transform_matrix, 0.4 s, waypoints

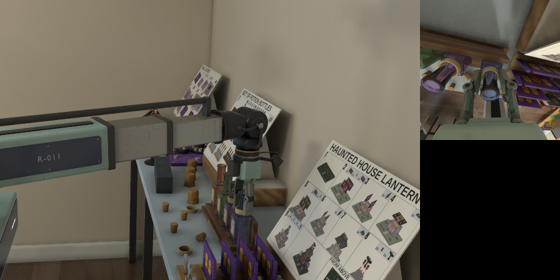R 705 252 924, 0 0 -100, 26 -97 0, 37. Base. Camera 315 -989 1429, 22 94 -25, 98 -21 5
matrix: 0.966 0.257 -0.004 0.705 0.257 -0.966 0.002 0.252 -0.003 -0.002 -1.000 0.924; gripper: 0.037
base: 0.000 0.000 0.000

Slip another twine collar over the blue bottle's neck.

matrix: 0.966 0.257 -0.004 0.705 0.257 -0.966 0.002 0.252 -0.003 -0.003 -1.000 0.923; gripper: 0.053
